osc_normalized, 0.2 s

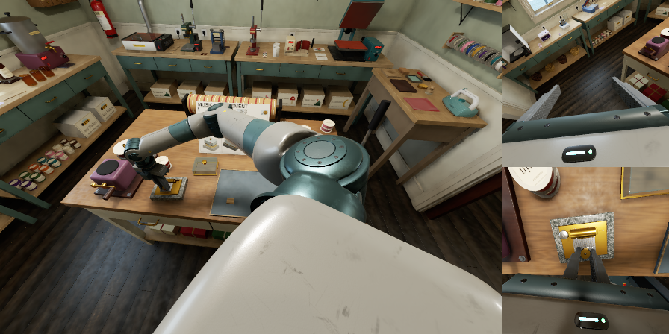R 680 -224 66, 0 0 -100, -96 -29 0, 22. L 412 507 556, 81 4 -59, -7 -99 -16, 128. Base. Head -59 51. Camera 94 -63 769, 32 -54 -78, -86 -51 0

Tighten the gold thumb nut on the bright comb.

[0.001, 0.001, -0.006, -0.001, -0.001, -0.578, 0.80, 0.000, 0.000, 0.000, 0.000, 0.000, 0.000, -1.00, 0.000, 0.000, 0.000, 0.000, 0.000]
